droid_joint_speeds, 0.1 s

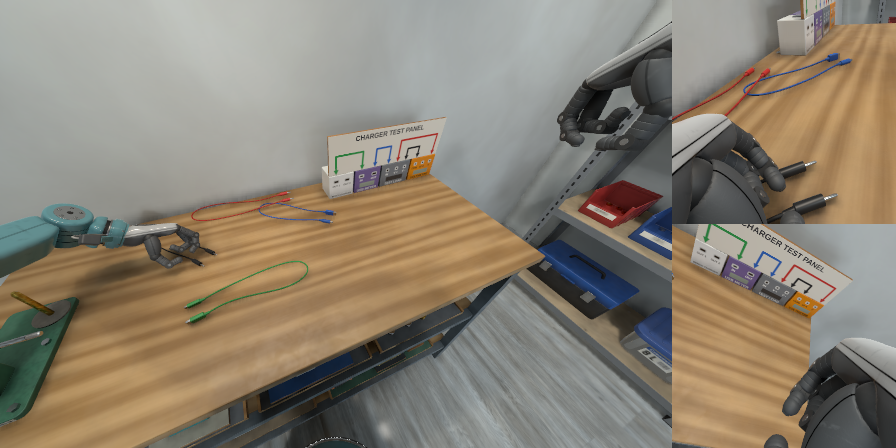R joints 133 63 -83 103 99 -104 44, 442 -322 346, -24 4 -97, 97 -4 -24, 11, tips 17 29 106, 17 66 108, 6 43 74. L joints 80 64 -89 62 143 -59 -40, 528 377 18, -26 -51 -82, -89 45 0, 11, tips 18 -28 106, 18 -66 108, 6 -43 75. Torso joints 264. Base. Head 0 43. Camera 168 0 474, 73 0 -68, 0 -100 0

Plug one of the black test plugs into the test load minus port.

[0.00, 0.00, 0.00, 0.00, 0.00, 0.00, 0.00, 0.89, 0.000, 0.000, 0.000, 0.000, 0.000, 0.000, 0.000, 0.000, 0.000, -0.14, -0.08, 0.02, 0.04, 0.01, 0.17, -0.03, 0.89, 0.000, 0.000, 0.000, 0.000, 0.000, 0.000, 0.000, 0.000, 0.000, 0.000, 0.000, 0.000, 0.00, 0.00, 0.00]
